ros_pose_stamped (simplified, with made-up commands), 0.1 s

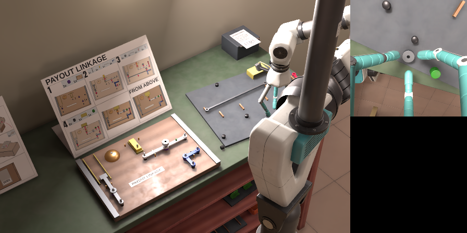R 296 -456 58, 0 0 -100, -45 -89 0, 35, tips 0 -24 199, 20 12 200, -21 12 199. Base. Camera -371 800 1395, 49 -53 -70, -76 -65 -4
pose: {position: {x: 0.2963, y: -0.4559, z: 0.0578}, orientation: {x: -0.972, y: 0.233, z: 0.001, w: 0.002}}
gripper: {position: 0.0346}
thumb: {thumb_x: 0.0000, thumb_y: -0.0237, thumb_z: 0.1992}
index: {index_x: 0.0203, index_y: 0.0121, index_z: 0.1996}
middle: {middle_x: -0.0205, middle_y: 0.0121, middle_z: 0.1993}
base: {forward: 0.0000, left: 0.0000, turn_left: 0.000}

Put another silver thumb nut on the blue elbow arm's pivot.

pose: {position: {x: 0.2965, y: -0.4564, z: 0.0554}, orientation: {x: -0.975, y: 0.221, z: 0.002, w: 0.002}}
thumb: {thumb_x: 0.0000, thumb_y: -0.0233, thumb_z: 0.1992}
index: {index_x: 0.0198, index_y: 0.0117, index_z: 0.1995}
middle: {middle_x: -0.0204, middle_y: 0.0121, middle_z: 0.1993}
base: {forward: 0.0001, left: -0.0001, turn_left: 0.000}
